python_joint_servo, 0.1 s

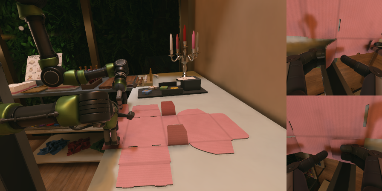R joints -4 -3 95 63 -88 93, 439 -42 17, 0 40 -92, 0 -92 -40, 28, tips 0 -23 129, 12 22 130, -12 22 130. L joints 12 -3 100 62 -104 91, 436 148 43, 0 -37 -93, 0 -93 37, 28, tips 0 23 129, 12 -23 131, -12 -23 131. Torso joints 704. Base. Camera 579 -550 331, -4 95 -31, 100 2 -8
right.servo_j([-0.068, -0.057, 1.663, 1.107, -1.528, 1.631])
right.gripper.move(0.028)
right.move_thumb(0.000, -0.023, 0.129)
right.move_index(0.012, 0.022, 0.130)
right.move_middle(-0.012, 0.022, 0.130)
left.servo_j([0.206, -0.053, 1.750, 1.089, -1.808, 1.584])
left.gripper.move(0.028)
left.move_thumb(0.000, 0.023, 0.129)
left.move_index(0.012, -0.023, 0.131)
left.move_middle(-0.012, -0.023, 0.131)
torso.move(0.704)
base.move(0.000, 0.000, 0.000)

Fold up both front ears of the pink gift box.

right.servo_j([-0.066, -0.055, 1.644, 1.116, -1.523, 1.615])
right.gripper.move(0.033)
right.move_thumb(0.000, -0.024, 0.129)
right.move_index(0.012, 0.028, 0.133)
right.move_middle(-0.012, 0.024, 0.133)
left.servo_j([0.115, -0.065, 1.791, 1.099, -1.739, 1.656])
left.move_thumb(0.000, 0.023, 0.130)
left.move_index(0.012, -0.022, 0.131)
